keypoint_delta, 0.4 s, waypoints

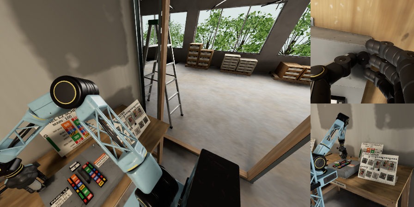R -661 722 225, 1 100 0, -91 1 42, 19, tips 0 -20 176, 30 14 176, 0 22 179, -30 13 176. Base. Camera 836, 0 56 83, 100 0 0

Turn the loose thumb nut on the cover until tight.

R498499499472501493527501505t500514494i500498500m500488496r500498499 B500500500
